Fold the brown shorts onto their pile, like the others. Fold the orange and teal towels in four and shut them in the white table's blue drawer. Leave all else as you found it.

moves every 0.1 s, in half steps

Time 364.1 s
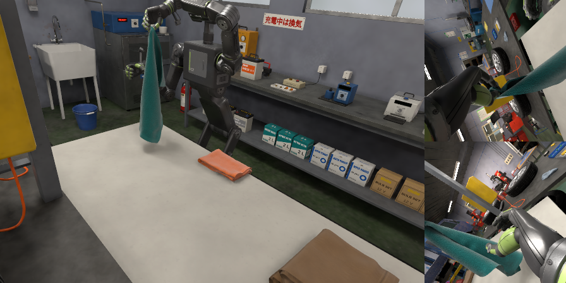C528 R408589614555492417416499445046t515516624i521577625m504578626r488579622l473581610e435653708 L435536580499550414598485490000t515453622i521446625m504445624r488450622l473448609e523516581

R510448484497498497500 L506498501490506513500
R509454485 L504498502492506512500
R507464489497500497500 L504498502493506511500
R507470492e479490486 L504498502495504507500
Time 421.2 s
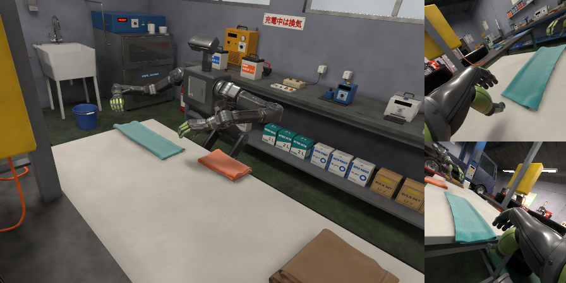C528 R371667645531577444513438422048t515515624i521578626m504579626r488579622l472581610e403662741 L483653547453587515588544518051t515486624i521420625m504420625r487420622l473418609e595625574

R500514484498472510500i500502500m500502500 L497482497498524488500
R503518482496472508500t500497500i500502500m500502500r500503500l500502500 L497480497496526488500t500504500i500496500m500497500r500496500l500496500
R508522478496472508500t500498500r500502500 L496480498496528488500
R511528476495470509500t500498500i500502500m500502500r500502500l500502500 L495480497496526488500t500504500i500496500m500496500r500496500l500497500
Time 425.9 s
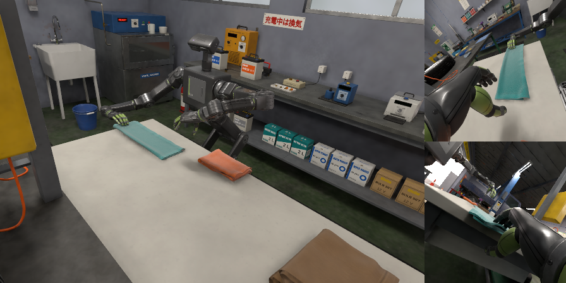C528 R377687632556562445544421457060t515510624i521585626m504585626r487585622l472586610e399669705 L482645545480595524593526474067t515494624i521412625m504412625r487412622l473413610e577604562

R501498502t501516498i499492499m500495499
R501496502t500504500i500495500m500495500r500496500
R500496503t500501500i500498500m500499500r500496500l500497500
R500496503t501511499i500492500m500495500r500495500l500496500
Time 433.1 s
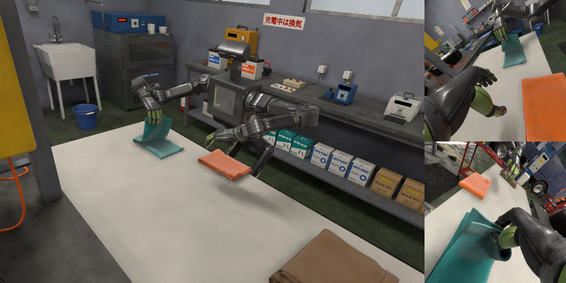C528 R440647572510599490569486429001t517543622i521560627m503558626r487551622l472552610e429645653 L522645505481595525592526472067t515494624i521412625m504412625r487412622l473413610e616603520

hold
hold
hold
hold
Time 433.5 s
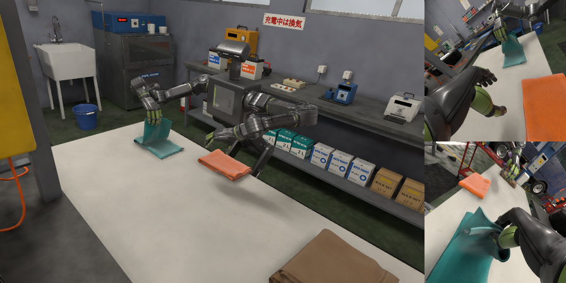C528 R439648573510599490569486429001t517543622i521560627m503558626r487551622l472552610e429645653 L521645505481595524592526472067t515494624i521412625m504412625r487412622l473413610e617603520

hold
hold
hold
hold
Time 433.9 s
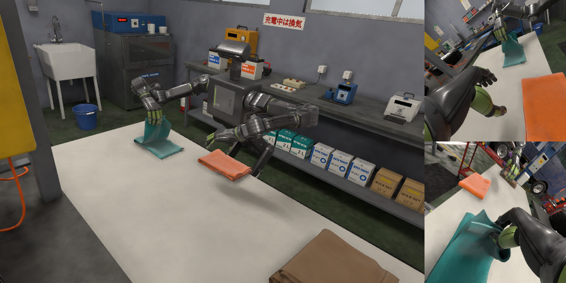C528 R440648572510599490569486429001t517543622i521560627m503558626r487551622l472552610e429645652 L522645505481595525592526472067t515494624i521412625m504412625r487412622l473413610e617604520

hold
hold
hold
hold
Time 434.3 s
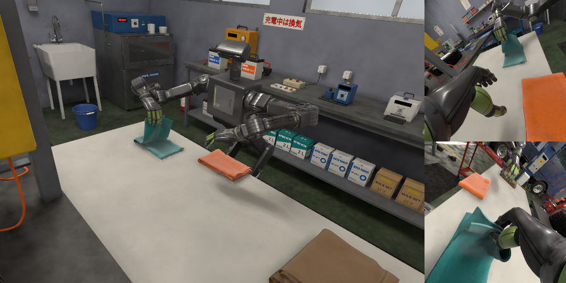C528 R440648572510599490569486429001t517543622i521560627m503558626r487551622l472552610e429645652 L522645505481595525592526472067t515494624i521412625m504412625r487412622l473413610e617604520

hold
hold
hold
hold
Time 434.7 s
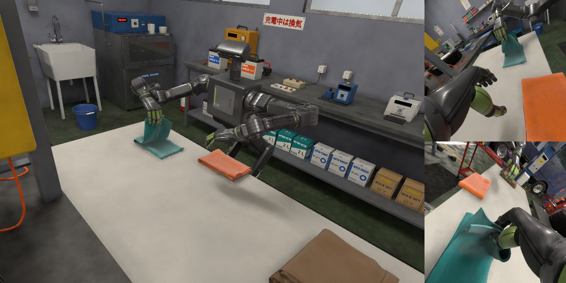C528 R440648572510599490569486429001t517543622i521560627m503558626r487551622l472552610e429645652 L522645505481595525592526472067t515494624i521412625m504412625r487412622l473413610e617604520

hold
hold
hold
hold
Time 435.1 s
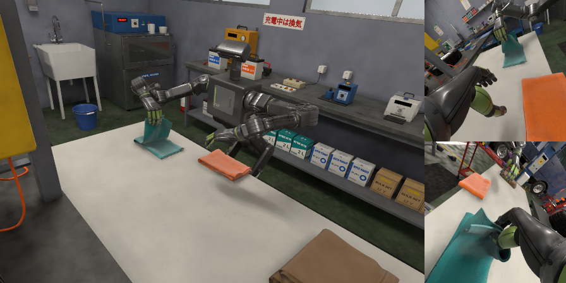C528 R440648572510599490569486429001t517543622i521560627m503558626r487551622l472552610e429645652 L522645505481595525592526472067t515494624i521412625m504412625r487412622l473413610e617604520

hold
hold
hold
hold
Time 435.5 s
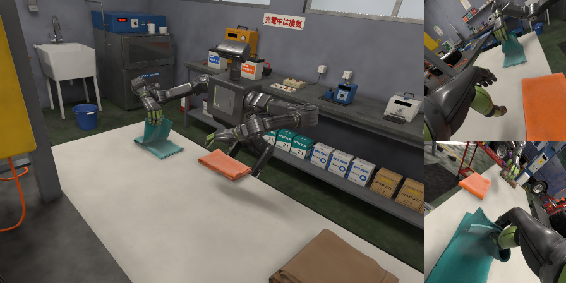C528 R440648572510599490569486429001t517543622i521560627m503558626r487551622l472552610e429645652 L522645505481595525592526472067t515494624i521412625m504412625r487412622l473413610e617604520

hold
hold
hold
hold
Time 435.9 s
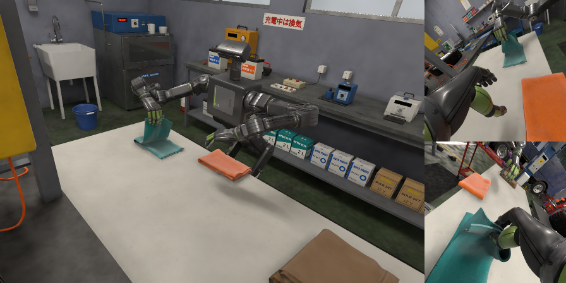C528 R440648572510599490569486429001t517543622i521560627m503558626r487551622l472552610e429645652 L522645505481595525592526472067t515494624i521412625m504412625r487412622l473413610e617604520

hold
hold
hold
R506500498504500505500
R510502494509500511500
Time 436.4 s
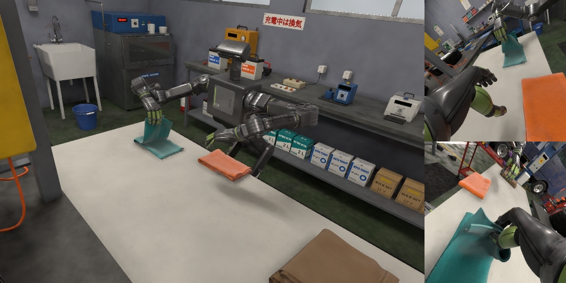C528 R440648572509599491569487429001t517543622i521560627m503558626r487551622l472552610e429644652 L522645505481595525592526472067t515494624i521412625m504412625r487412622l473413610e617604520

R517502489516500516500
R521504485518500519500
R523508481521500522500
R524512482524500522500
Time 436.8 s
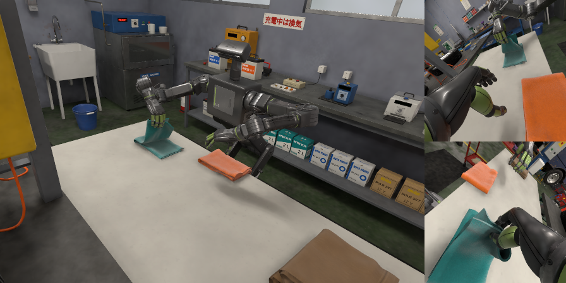C528 R444650569495600505569507428001t517543623i521560626m503558626r487551622l472552610e430640644 L522645505481595525592526472067t515494624i521412625m504412625r487412622l473413610e617604520

R524512482525500524500
R524514482523500525500i498471487e508464454
R526514481523500525500r500499500e510458455
R524516482522500523500e511452457
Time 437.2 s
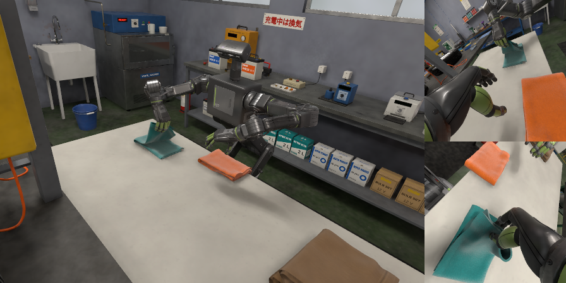C528 R448653565478595524566533432001t517542623i521559627m503558626r487551622l472552610e432632634 L522645505481595525592526472067t515494624i521412625m504412625r487412622l473413610e617604520

R523518481522500523500i498471486m501485493e515452456
R523522481524500522500e523460450
R524524482524500522500e529462444
R524524482522502523500t505539475m503486493r500499500l501499500e533466446
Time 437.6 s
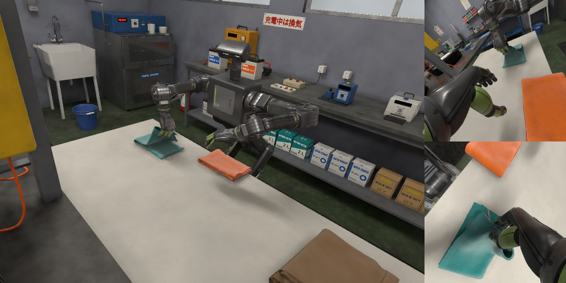C528 R453658561462583540558555440001t517542623i521559627m502557626r487550622l472552610e436623623 L522645505481595525592526472067t515494624i521412625m504412625r487412622l473413610e617604520

R523524484521502522500e536466446
R520524486519500520500e537472451
R515520490516500516500e535480461 Le497496500
R512514493512500511500e528484471
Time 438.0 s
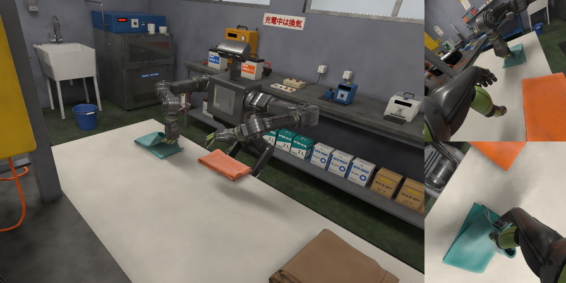C528 R457663557451570552548572449001t518542623i521559626m504557626r487550622l473551610e444617613 L522645505481595524592526472067t515494624i521412625m504412625r487412622l473413610e617603520

R506508498505500506500
hold
hold
hold
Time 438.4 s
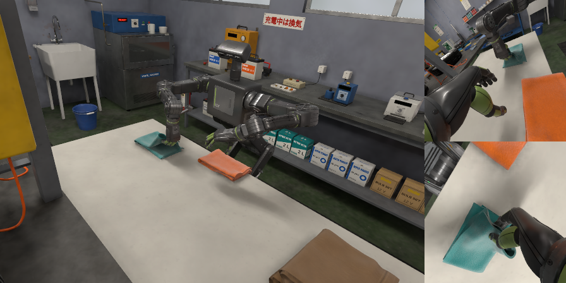C528 R457664557449567554546574451001t518542623i521559626m504557626r487550622l473551610e446616611 L522645505481595525592526472067t515494624i521412625m504412625r487412622l473413610e617603520

hold
hold
hold
hold
R505500509
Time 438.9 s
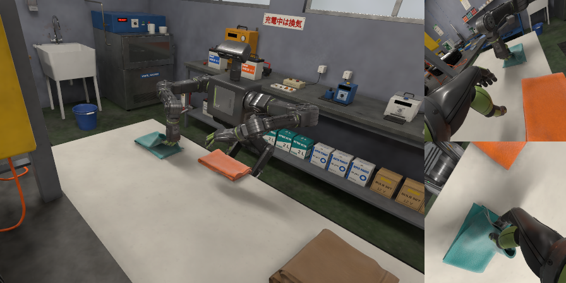C528 R457664557449567554546574451001t518542623i521559626m504557626r487550622l473551610e446616611 L522645505481595525592526472067t515494624i521412625m504412625r487412622l473413610e617603520

R512502514
R514506514
R513510513
R508516509
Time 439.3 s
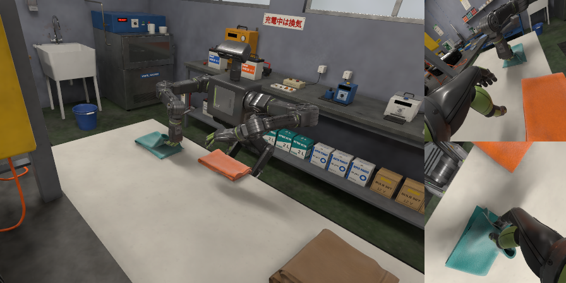C528 R460666559449567554546574451001t518542623i521559626m504557626r487550622l473551610e445617612 L522645505481595525592526472067t515494624i521412625m504412625r487412622l473413610e617603520

R503520503
R497524497
R495524494502500499500
R491520489
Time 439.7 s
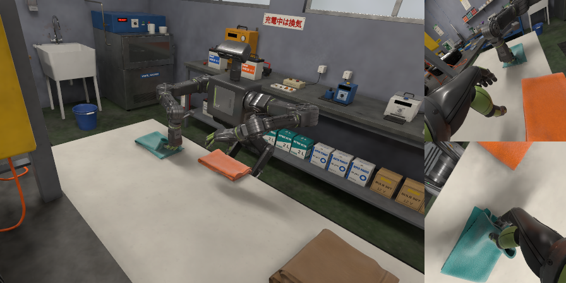C528 R459672558450567555546574451001t518542623i521559626m504557626r487550622l473551610e445620611 L522645505481595525592526472067t515494624i521412625m504412625r487412622l473413610e617603520

R490516488t504539476
R494510492t502530484i498478490m501489495r500502500l499502500
Rt499511496i499489496m500495498r500505500l500505500
Rt497497501i498497499m500499500r500507500l500506500
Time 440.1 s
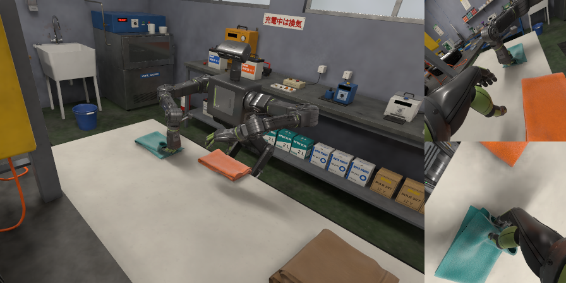C528 R458674556450567555546574451002t518541624i523559627m504558626r487553622l473554610e447622610 L522645505481595525592526472067t515494624i521412625m504412625r487412622l473413610e617603520

Rt496495501i496498499m500500499l500505500
Rt496496501m500499499l500504500
Rt497495500i499501499m500502499r500504500l500505500
Rt498495500i499502499m500503499
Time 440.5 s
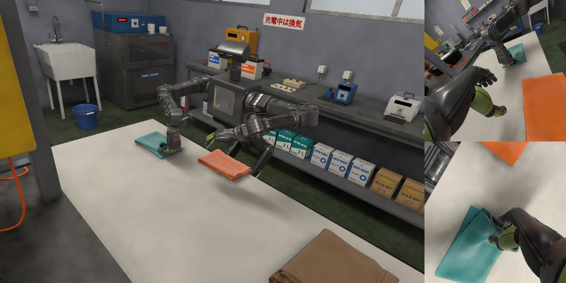C528 R458674556450567555546574451009t514534625i521558625m504558625r487559622l473561610e447622610 L522645505481595525592526472067t515494624i521412625m504412625r487412622l473413610e617603520

R501498502
Rt501500500i500501500m500501500
Rt501499500i501503501m500503501r500503500l500503500
hold
R501498502
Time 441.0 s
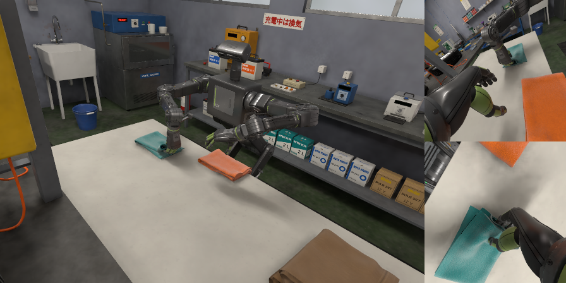C528 R458674556450567555546574451015t515531625i521562626m504562625r487562622l473564610e447622610 L522645505481595525592526472067t515494624i521412625m504412625r487412622l473413610e617603520

Ri500501500
R501496502t500497500i500504500m500503500r500503500l500503500
R504496499
R508494494t500496500i500505500m500504500r500505500l500505500
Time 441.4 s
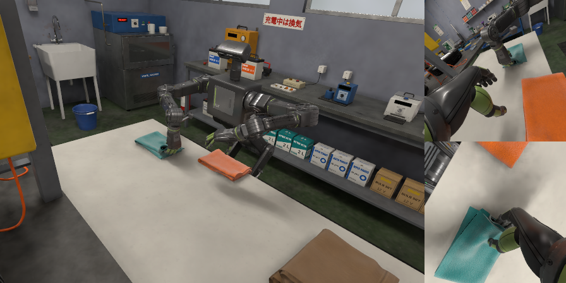C528 R459673555450567555546574451022t515528625i521566626m504565625r487566622l472567610e447621610 L522645505481595525592526472067t515494624i521412625m504412625r487412622l473413610e617603520

R511492491t500496500m500503500
R515492490t500496500i500504500m500504500r500504500l500504500
R517490489
R518488487t501497500i500503500m500503500r500503500l500503500
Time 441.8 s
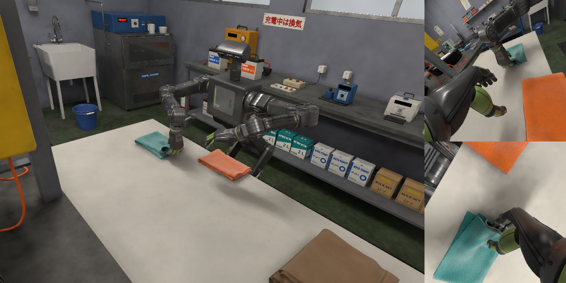C528 R462672552450567555546574451030t514524625i521570626m504570626r487570622l472572610e450621607 L522645505481595525592526472067t515494624i521412625m504412625r487412622l473413610e617603520

R518488485
R520486483t500497500i500502500m500503500r501503500l500503500
R517484486t500498500m500502500
R514482488t500497500i500502500m500502500r500502500l500502500
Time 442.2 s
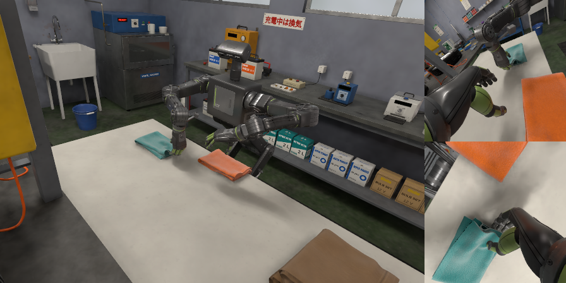C528 R466669548450567555546574451036t515521625i521572626m504573626r488573622l472575610e455620603 L522645505481595525592526472067t515494624i521412625m504412625r487412622l473413610e617603520

R510480494495500497500e505484493
R507476496492500494500t500497500i500503500m500502500r500502500l500502500e494478505 Le502506499
R504474499491500492500e491482508
R506474501489500491500t500498500i500502500m500503500r500502500l500503500e488490510
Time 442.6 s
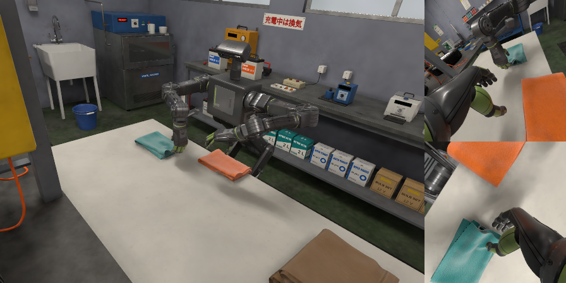C528 R468664547453572551550569447041t515519625i521575626m504575626r488575622l472577610e454616603 L522645505481595525592526472067t515494624i521412625m504412625r487412622l473413610e617604520

R504470499489500491500r500502500e489476509
R504470502491500492500t500498500i500502500r500502500l500502500e489470512
R504468502491502492500
R501470504494502492500t500498500m500501500r500501500l500501500
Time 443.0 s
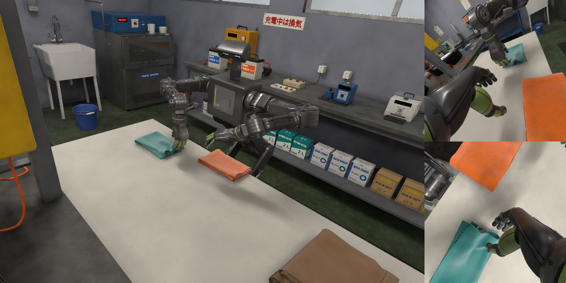C528 R469658546458579545553562442045t515517625i521577626m504577626r488577622l472579610e451611606 L522645505481595525592526472067t515494624i521412625m504412625r487412622l473413610e617604520

R501474504495500494500r500501500
R501480504495500497500
hold
R500496503499500498500
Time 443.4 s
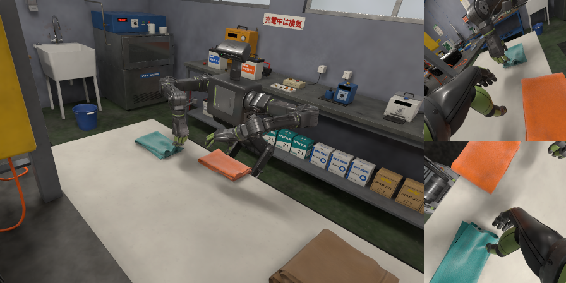C528 R469655547460581543555559441046t515516625i521577626m504578626r488578622l472580610e449610608 L522645505481595525592526472067t515494624i521412625m504412625r487412622l473413610e617604520

hold
hold
R498498504497506500500
R497500505496512498500i500501500m500501500r500501500l500501500
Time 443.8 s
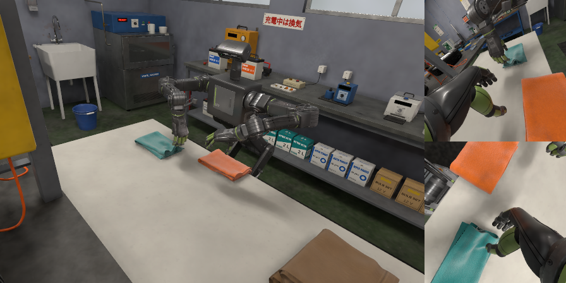C528 R469655547462582543553558438047t515516625i521577626m504578626r488578622l472580610e449610608 L522645505481595525592526472067t515494624i521412625m504412625r487412622l473413610e617604520

R495500507492518496500
R494502508489522496500t500499500
R494502508488526495500
R495504509488528495500t500499500i500501500m500501500r500501500l500501500
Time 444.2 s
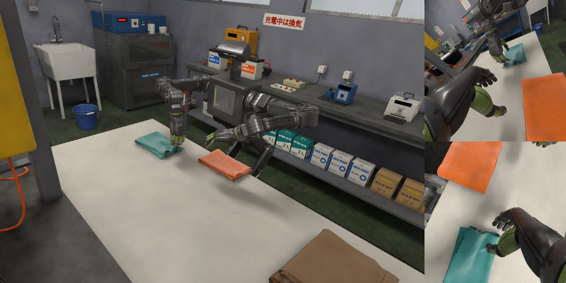C528 R468656548472586542543550425048t515515625i521578626m504578626r488579622l472581610e444611613 L522645505481595525592526472067t515494624i521412625m504412625r487412622l473413610e617604520

R493504511488528495500
R492504509488528495500t500499500i500501500r500501500l500501499e478502526
R492506509486530496500e478500529
R492506509486530496500t500499500i500501500m500501500r500501500l500501500
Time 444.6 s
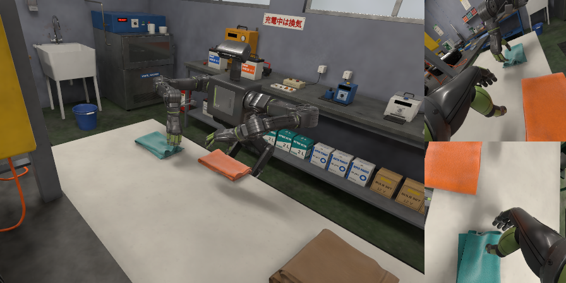C528 R467658549485591538527541413050t515514625i521579626m504579626r487580622l472582609e439612619 L522645505481595525592526472067t515494624i521412625m504412625r487412622l473413610e617604520

R493506511486528493500
R493506511486528493500t500499500i500501500r500501500l500501500
R493510511488528495500
R495508509486528496500t501498500i500501500m500501500r500501500l500501500
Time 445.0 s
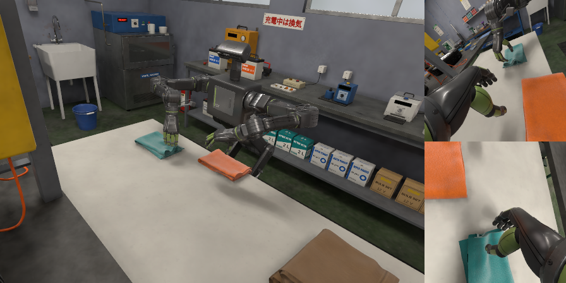C528 R466661551496595531509531405051t514514625i521580626m504580626r487581622l472583609e434615626 L522645505481595525592526472067t515494624i521412625m504412625r487412622l473413610e617604520

R495508509486528499500
R493510511487528500500i500502500m500502500r500501500l500501500
R495510509488530502500t500499500r500501500
R495512509488530505500r500502500l501501500
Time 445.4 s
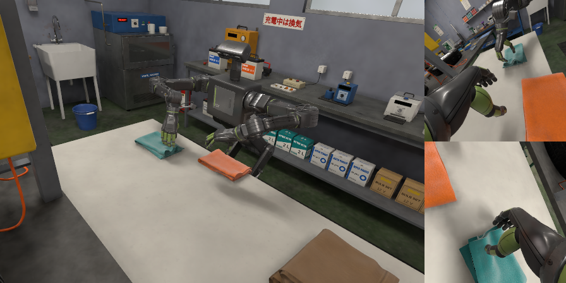C528 R465663552501598521487521403055t515512625i521582626m504582626r487582622l472584609e431617632 L522645505481595525592526472067t515494624i521412625m504412625r487412622l473413610e617604520

R496512511488528505500
R496512511488528505500t500499500i500501500m500501500l500501500
R495514509488530505500l500501500e495502509
R496516508487530503500t500498500i500502500m500501500r500501500l500501500
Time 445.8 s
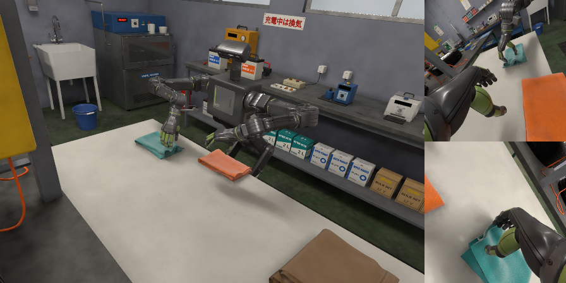C528 R464667553502599512465511407056t515511625i521583626m504583626r487583622l472586609e430618634 L522645505481595524592526472067t515494624i521412625m504412625r487412622l473413610e617604520

R498516510487528503500l500501500
R496518511488528505500m500501500r500501500l500501500
R496514508488528505500r500501500
R499514508490524503500
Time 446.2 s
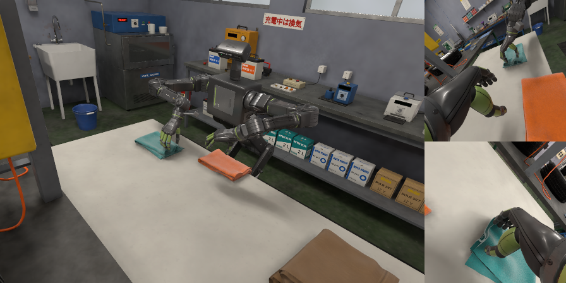C528 R463671554500600502446502416059t515510625i521584626m504584626r487584622l472587609e430621635 L522645505481595525592526472067t515494624i521412625m504412625r487412622l473413610e617604520

R499512508493520504500m500501500
R498508507494514502500
R498504504497508500500
hold
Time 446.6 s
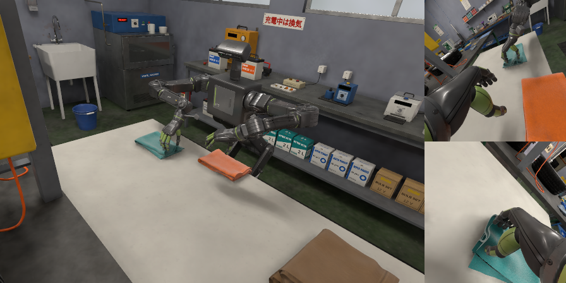C528 R463673555499600499438499422059t515510625i521584626m504584626r487585622l472587609e430623635 L522645505481595525592526472067t515494624i521412625m504412625r487412622l473413610e617604520

R501498502500500500500
hold
R500498503
R500502503
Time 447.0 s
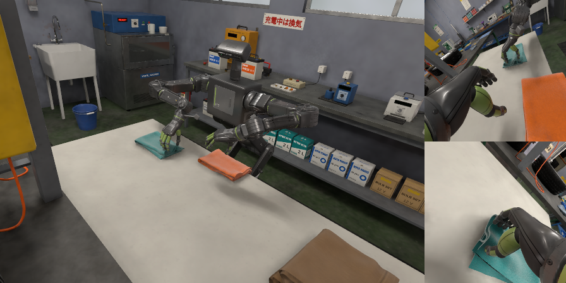C528 R463673555499600499438498421059t515510625i521584626m504584626r487585622l472587609e430623635 L522645505481595525592526472067t515494624i521412625m504412625r487412622l473413610e617604520

R500508503
R500510503
R500510503
R500510503
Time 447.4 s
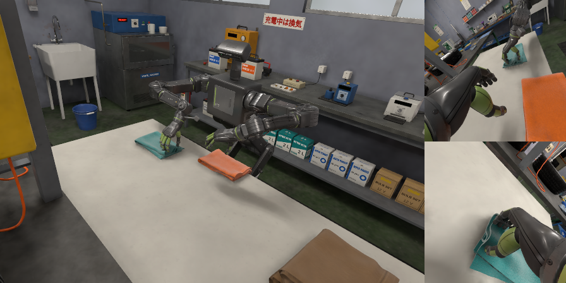C528 R463675555499600499438498421059t515510625i521584626m504584626r487585622l472587609e430624635 L522645505481595525592526472067t515494624i521412625m504412625r487412622l473413610e617604520

R500510503e502496496
R501510504e502496496
R501508504e502506499
R500510503t500499500
